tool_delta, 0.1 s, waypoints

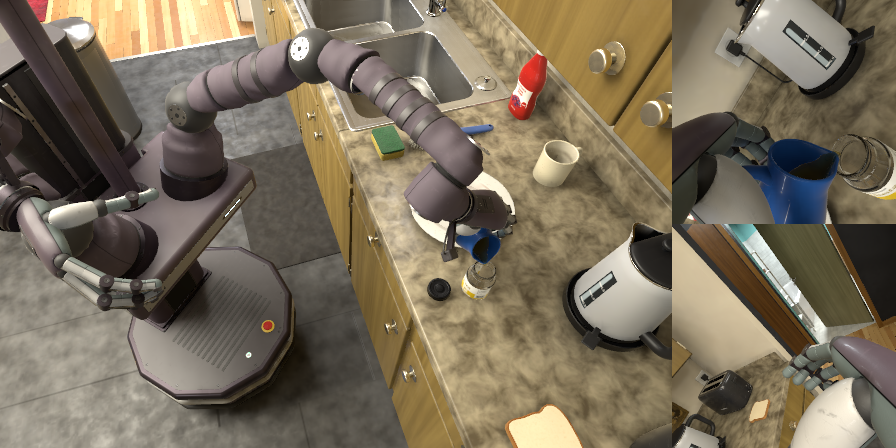R -245 469 306, 92 31 22, 19 11 -97, 114, tips 15 -24 137, 21 109 141, 4 109 141, -13 110 136, -28 111 118. L 268 763 498, 6 96 29, -99 8 -6, 65, tips 17 0 140, 21 -79 141, 4 -81 141, -13 -77 136, -28 -74 120. Camera 880, -2 82 57, 100 2 0

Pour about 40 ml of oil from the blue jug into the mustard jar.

R500500500500500500500 L500500494499490501486t500470497i499517497m501512498r500504499l500500500
